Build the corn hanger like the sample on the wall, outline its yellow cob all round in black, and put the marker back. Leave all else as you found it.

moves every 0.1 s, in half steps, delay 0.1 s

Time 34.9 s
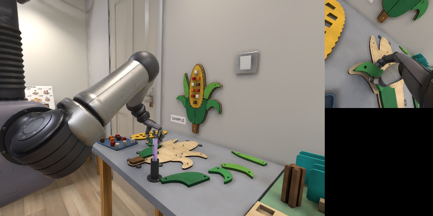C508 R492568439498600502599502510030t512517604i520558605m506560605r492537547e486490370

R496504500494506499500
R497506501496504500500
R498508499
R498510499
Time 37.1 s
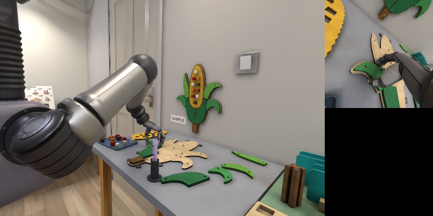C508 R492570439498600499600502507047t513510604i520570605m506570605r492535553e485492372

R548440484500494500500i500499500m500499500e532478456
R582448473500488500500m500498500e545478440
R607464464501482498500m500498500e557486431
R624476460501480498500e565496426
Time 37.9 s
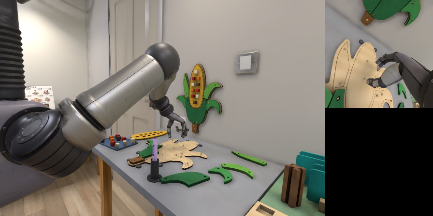C508 R520558430499600499597501523048t513510605i520570605m505570605r492534555e500489353

R630494456501472498500e550530432
R632498457501472498500e546538439
R630502456501472498500e541542447
R630506456501474498500e538548457
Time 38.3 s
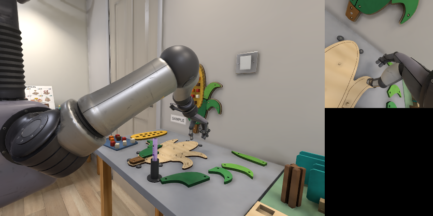C508 R543557423499600500592501539048t513510605i520570605m505569605r492534555e509493341

R630508456501474498500e532550468
R630510456501476498500e530554480
R632510457501476498500e525558496
R627512459499478497500e521560512
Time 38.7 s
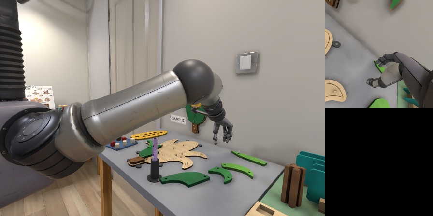C508 R566559415499600500585501552048t513510605i520570605m505569605r492534555e515502335

R616516462499482497500
R590524471499486497500
R559530481
R531528490501496498500
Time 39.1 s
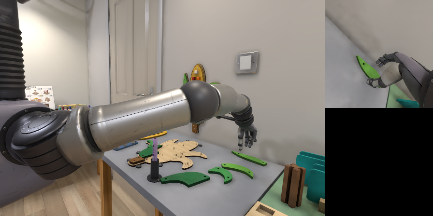C508 R586562408499600500579501562048t513510605i520570605m505569605r492534555e518512338

R512518495
hold
R498500499
hold
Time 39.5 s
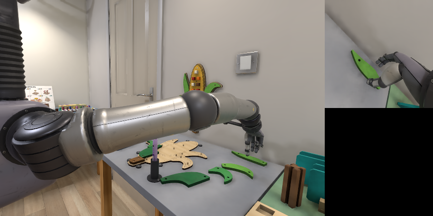C508 R590566407500600500578500563048t513510605i520570605m505569605r492534555e518516341

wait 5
R497496498
hold
hold
hold
R500510500
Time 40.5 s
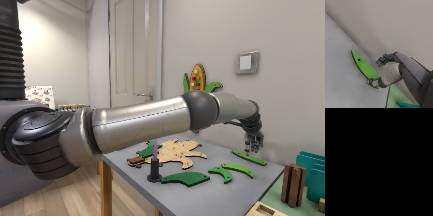C508 R590566407500600500578500563048t513510605i520570605m505569605r492534555e519516340

R500524500
R500532500
R498532499
hold
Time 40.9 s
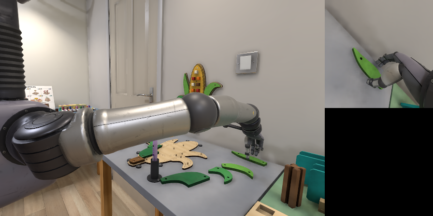C508 R590570407500600500578500563048t513510605i520570605m505569605r492534555e519517341

R497510498
hold
hold
hold
Rt500505500i500495500m500495500
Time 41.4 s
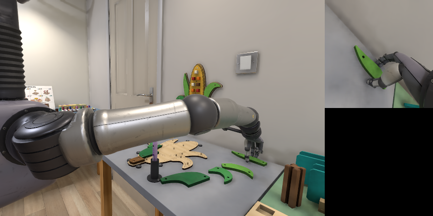C508 R590572407500600500578500563048t513510605i520570605m505570605r492534555e519518340

hold
Ri500495500m500495500
Rt500504500i500495500m500495500
Rt500504500i500495500m500495500
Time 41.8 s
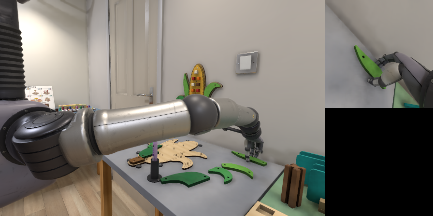C508 R590572407500600500578500563038t513514605i520564605m505565605r492534555e519518340

Rt500504500i500495500m500495500
Rt500499500i500495500m500495500
Rt500503500i500498500m500499500
Rt501510498i499497499m500497499r500500498
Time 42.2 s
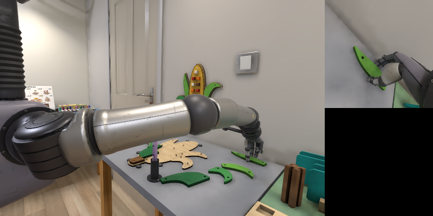C508 R590572407500600500578500563033t513514605i520560606m505560605r492534555e519518340

Rt501517496i499495498m500495498
Rt501517496i499493498m500494498r500500497
Rt501516496i499491498m500492497
Rr500500498
Rr500500498
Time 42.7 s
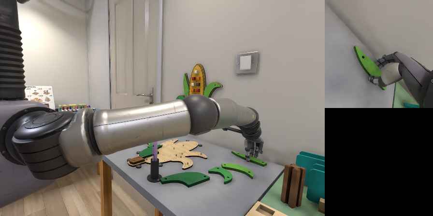C508 R590572407500600500578500563031t513517604i520560605m505560605r492534553e519518340

Rt501516497r500500498
hold
R497494501r500500498
R497484501
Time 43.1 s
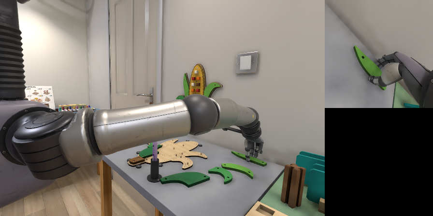C508 R590572407500600500578500563031t513517604i520560605m506560605r492534550e519518340

R496468502
R485448506501506498500m499493498r500501498
R467436514500512500500
R433442529500522500500e488442484
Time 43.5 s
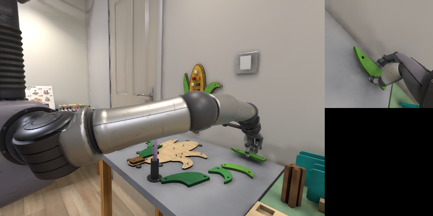C508 R589567407500600500579500562031t513517604i520560605m505560605r492535548e519516340

R407456542500532500500e482436492
R388472552500542500500r499501499e474436506
R383482553500548500500
R381488552500554500500
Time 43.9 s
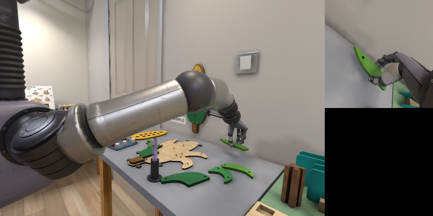C508 R574560415500600500589500546031t513517604i520560605m505560605r491536547e516506339

R381490552500556500500
R380494554500560500500
R380496554500560500500e444476583
R377502555500562500500e442490587
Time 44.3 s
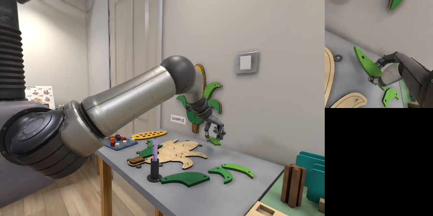C508 R554558424500600500599500514031t513517604i520560605m505560605r491536546e508496349

R377504555501560498500e438502589
R377510555500558500500e434514592
R379510556500556500500e430526591
R380512554500552500500
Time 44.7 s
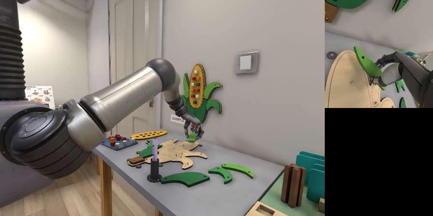C508 R534560434500600500598500479031t513517604i520560605m505560605r491536546e498496364

R380512554500548500500
R390516548500540500500t500516496
R403520542502532501500
R430526530502522501500
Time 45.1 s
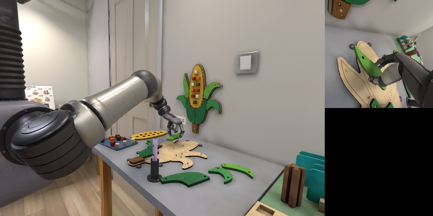C508 R515562443500600500588500453031t512517604i520560605m505560605r491536546e485502379

R458530518
R482522508500506500500
R492512502
hold
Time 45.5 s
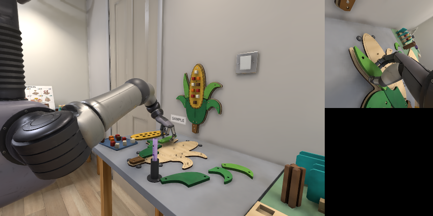C508 R508567446500600500584500446031t512517604i520560605m505560605r491536546e479508385

hold
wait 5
R501498498
hold
hold
